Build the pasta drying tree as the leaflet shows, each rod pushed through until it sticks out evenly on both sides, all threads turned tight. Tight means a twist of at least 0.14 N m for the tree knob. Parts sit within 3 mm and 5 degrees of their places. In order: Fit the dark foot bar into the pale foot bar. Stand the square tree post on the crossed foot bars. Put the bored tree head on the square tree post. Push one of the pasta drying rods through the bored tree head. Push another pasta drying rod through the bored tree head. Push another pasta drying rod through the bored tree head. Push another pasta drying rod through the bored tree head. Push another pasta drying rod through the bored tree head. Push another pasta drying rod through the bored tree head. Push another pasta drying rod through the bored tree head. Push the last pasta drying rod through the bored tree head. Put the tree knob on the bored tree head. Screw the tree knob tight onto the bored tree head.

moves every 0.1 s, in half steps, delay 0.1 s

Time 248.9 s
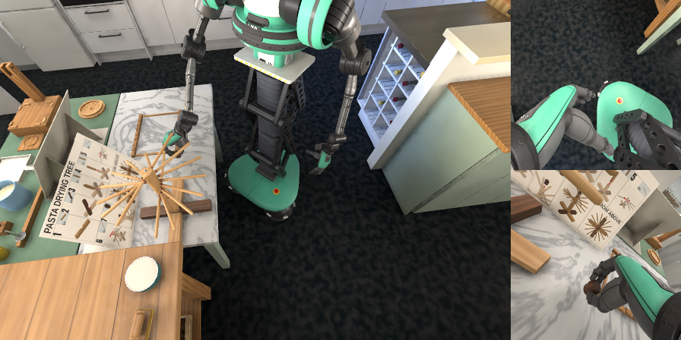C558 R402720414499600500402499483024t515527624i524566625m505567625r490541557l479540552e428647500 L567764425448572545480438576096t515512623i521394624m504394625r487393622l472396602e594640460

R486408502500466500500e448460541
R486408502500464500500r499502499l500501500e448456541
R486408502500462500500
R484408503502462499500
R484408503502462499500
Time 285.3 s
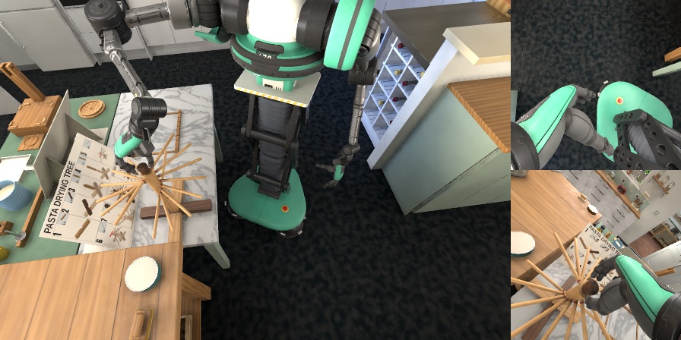C558 R409650348500600501407501464039t516520624i524573626m506575626r490541561l478539556e393583431 L581765404438572530461438568096t515512623i521394624m504394625r487393622l472396602e598640444

R501500502500388500500r500499503l501500502
R501500502500390500500
R500500500499400498500r500501501l500500501
R500500500499412498500r500501501
R498500501499418498500r500501501
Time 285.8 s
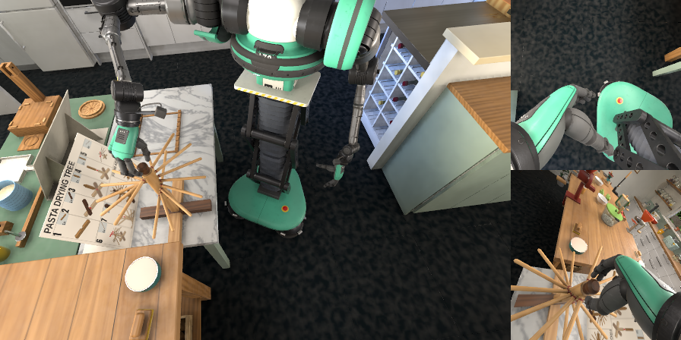C558 R409650349499600501475501403040t516520624i524574626m506575625r490539564l479539560e390584451 L581764404438572530461438568096t515512623i521394624m504394625r487393622l472396602e598640444

R498500501500420497500r500501501e500494500 Le500500500
R497498500500420497500r500500501
R499498498500416497500
R500500500500410497500
R500498500500404497500
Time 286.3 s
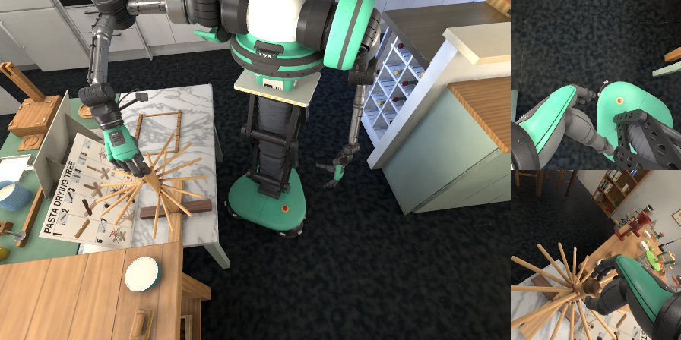C558 R409650349499600501546501411040t516520624i524574626m506575625r490540566l478539560e390583450 L581764404438572530461438568096t515512623i521394624m504394625r487393622l472396602e598640444

R497498500500396497500
R497500500502392499500
R499500498500390500500
R500500500500388500500
R500498500503388500500e546500396
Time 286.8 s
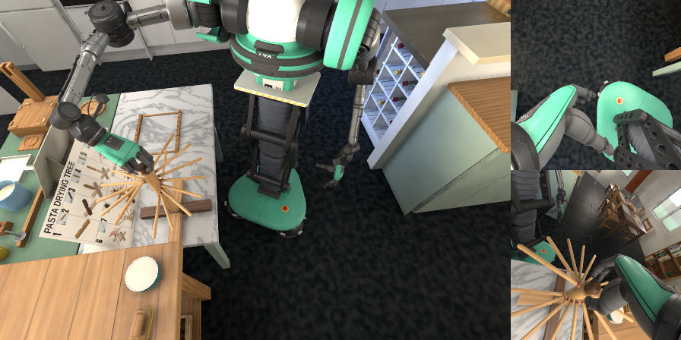C558 R408650349500600499598500482040t516520624i524574626m506575625r490540566l478539560e393587431 L581764404438572530461438568096t515512623i521394624m504394625r487393622l472396602e598640444

R500500500504394502500
R499496498503412500500
R500502500503438500500
R498500501503468503500e516492476
R498500501503488503500
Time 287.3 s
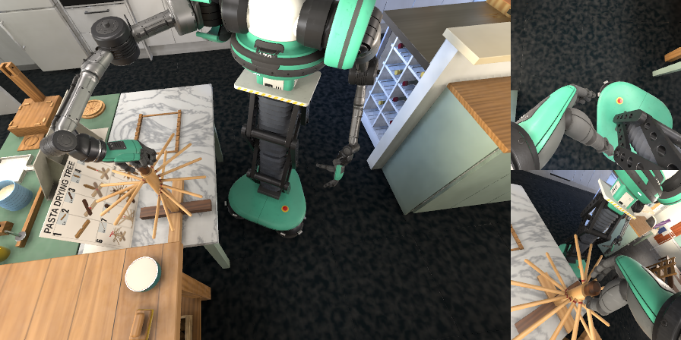C558 R408650349501600499580500560040t516520624i524574626m506575625r490540566l478539560e403588411 L581765404438572530461438568096t515512623i521394624m504394625r487393622l472396602e598639443

R498498501
hold
Rt499504500i500495500m500496500
Rt499509500i500494500m500490500
Rt500510500i500494500m500495500
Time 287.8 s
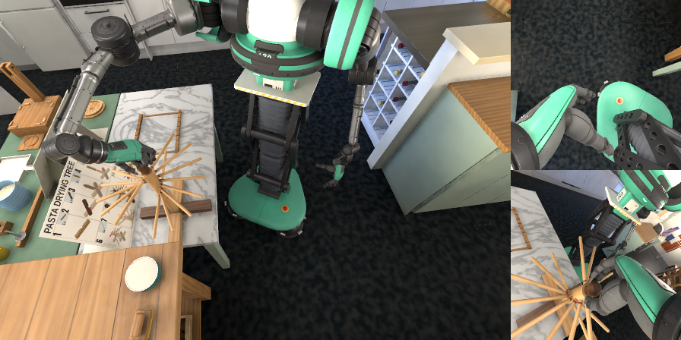C558 R408650349500600500577500564038t515520624i524573626m506574626r490540566l478539560e404587409 L581764404438572530461438568096t515512623i521394624m504394625r487393622l472396602e598639444

R500500500500502500500t500504500i500494500m500494500
Rt500500499i500498500m500497499
R500500500500502500500t501508498i499496499m500493498r500500498l500500498
R500500500500504500500t502517495i499493497m499490496r500500497l501500497
R500500500500506500500t502521494i499492497m499489496
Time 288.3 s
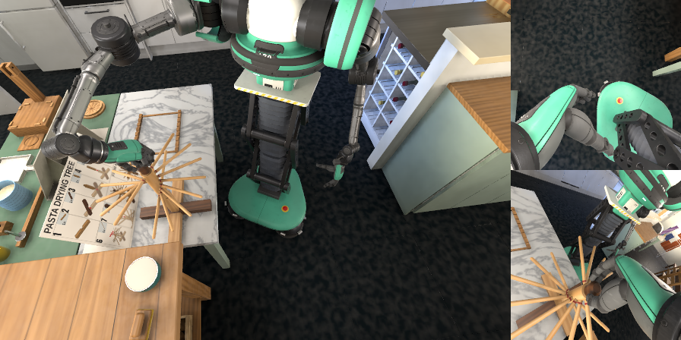C558 R408650349500600500578500563026t515525624i524565625m507568626r490540566l478539559e404587409 L581764404438572530461438568096t515512623i521394624m504394625r487393622l472396602e598639444

R500500500500514500500t502520494i499492497m499487495r500500497l501501497
R501498502500534500500m500488496r500500497
R501498502500560500500t501513497i499496499m500490497l501500498
R501500502497584500500t501514497r500500497l500500498
R501500502497600500500t501516496i499495499m500489496l500500498e454494588
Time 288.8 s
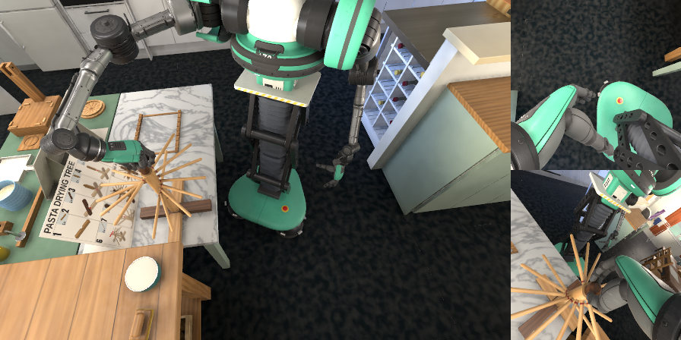C558 R408650349500600501591500542023t515527624i523563624m506568626r490540561l479540555e401587414 L581765404438572530461438568096t515512623i521394624m504394625r487393622l472396602e598639444

R501500502499608498500t501519495i499494499m500488496r500501497l500500498
R501500502499610498500t501519494i499493498l500501498
R502500499499612498500t501518495
R502500499499608498500t501517495i500495498m499489496r499501499e479484593
R502500499497600500500t501516496r499501499l500501499
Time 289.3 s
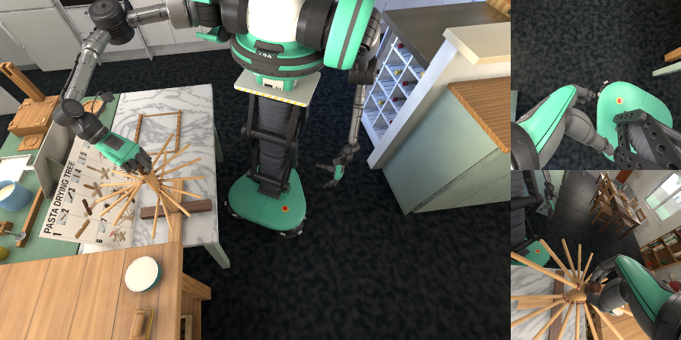C558 R408650349500600501588501452023t515527624i523563625m507568626r491541558l479541552e391586438 L581764404438572530461438568096t515512623i521394624m504394625r487393622l472396602e598639444

R503500500498592501500i499496499
R502500499500588500500i499496499r500501499
R502500499500584500500r500502499
R502500499498582501500
R502500499498584501500t501515496
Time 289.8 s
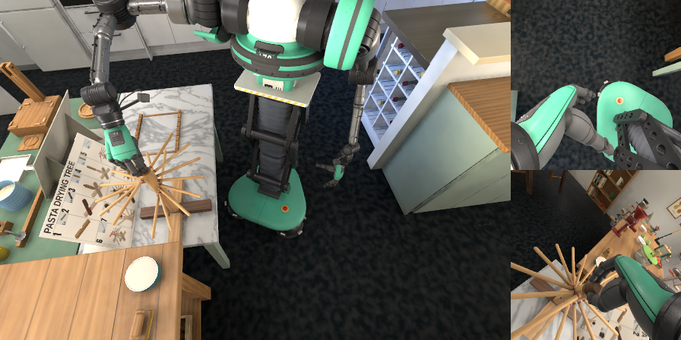C558 R409649349500600501525501403023t515527624i523563624m506568626r490542556l478542551e390583452 L581764404438572530461438568096t515512623i521394624m504394625r487393622l472396602e598640444

R500500497497584500500
R499500496497590500500t501514496m500490496
R497500497498600501500
R499500498500608500500
R499500498500610500500e512498409
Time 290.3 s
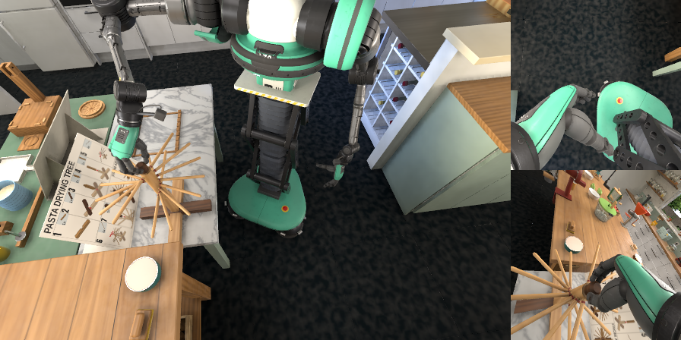C558 R409650348501600500450500414023t515527624i523563624m506568626r490543556l478542551e390584448 L581764404438572530461438568096t515512623i521394624m504394625r487393622l472396602e598640444

R499500498500610500500t501515496m500489496
R499498498501610502500e529498395
R500500500503602500500
R500500500503584500500
R501498502503558500500
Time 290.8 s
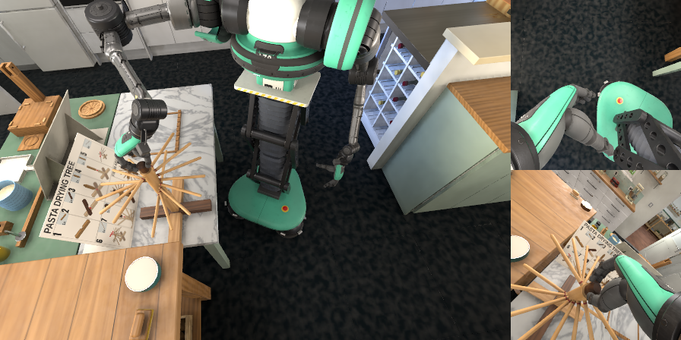C558 R408650348501600498400500491023t514527624i524563625m507568626r490543556l478542551e395584425 L581764404438572530461438568096t515512623i521394624m504394625r487393622l472396602e598640444

R501498502503528500500t502513496i499497499m499490496
Rt501510498i500498500m499491497
hold
Rt501511497
Rt501507498i499499499m500495498
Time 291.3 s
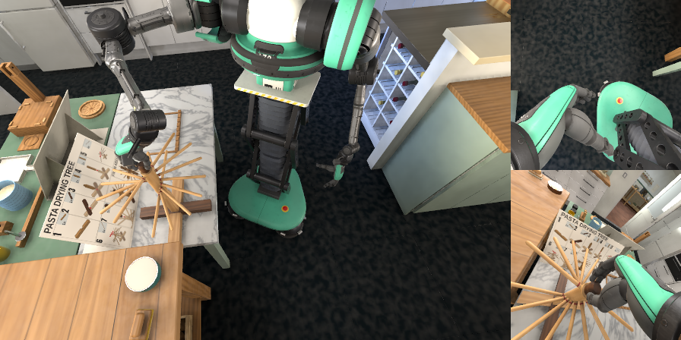C558 R409650348500600500401501517024t515527624i524563625m506568626r490543556l478542551e398586419 L581764404438572530461438568096t515512623i521394624m504394625r487393622l472396602e598640444

Rt500501500i499500500m500499500
Rt500499500i500501500m500501500
R500500500500498500500t500499500i500502500m500502500
R500500503500496500500t500498500i500502500m500502500
R500500503500492500500t500498500i500503500m500503500
R500500500500480500500t500494500i500507500m500505499r500499502l500499502
R500500500500460500500i500507500m500504499r500500504l500499503
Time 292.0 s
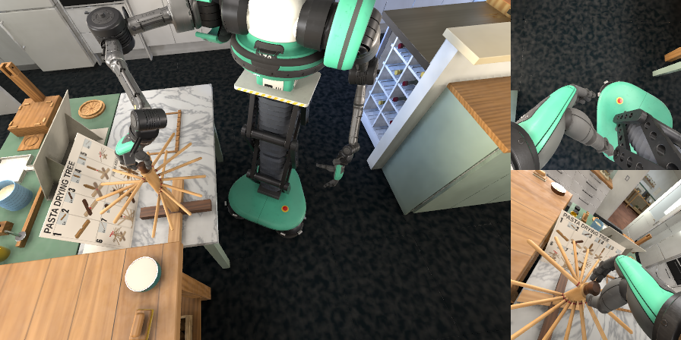C558 R409650348500600500401500512030t515524624i523567625m506572626r490543556l478542551e397586420 L581764404438572530461438568096t515512623i521394624m504394625r487393622l472396602e598640444

R500498500501436502500i500506500r500499504l501497504e479486547
R500498500500412500500r500498506l501499505
R501500502500396500500r500499504l500500503
R501500504500392500500r500500503l500500503
R500498503500392500500m500499500r500500502e482498594
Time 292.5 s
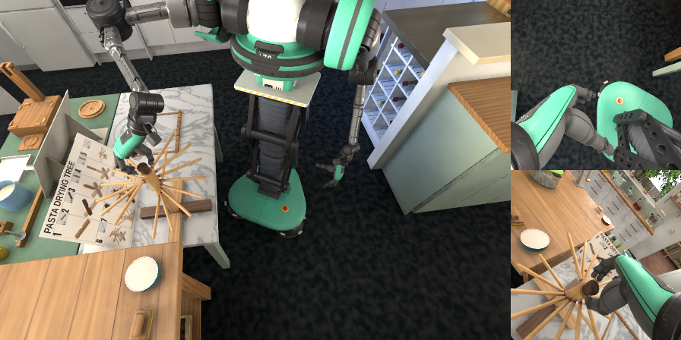C558 R409650348500600501417501445040t515519624i523574625m506575625r490541563l478540557e392584434 L581764404438572530461438568096t515512623i521394624m504394625r487393622l472396602e598640444

R500500500500390500500r500499503
R500500500499394498500r500500502l501500501
R501502502499404498500r500499501
R500500500499412498500l500500501
R498500501500416497500
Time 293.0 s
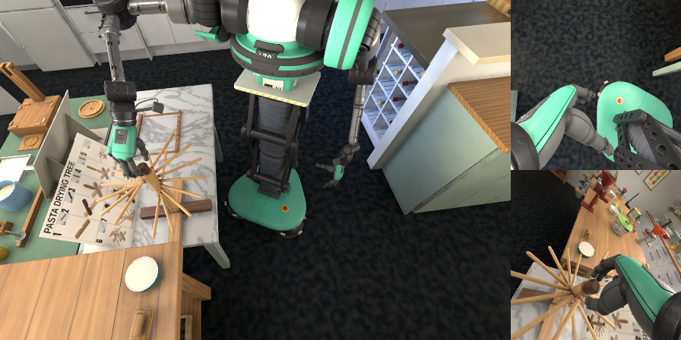C558 R409650349499600501493501400040t515519624i523574625m506574625r490540566l479539559e390584453 L581764404438572530461438568096t515512623i521394624m504394625r487393622l472396602e598639444

R497498500500418497500
R497498500500418497500
R499498498499412498500
R500500500499406498500
R500500500500400497500
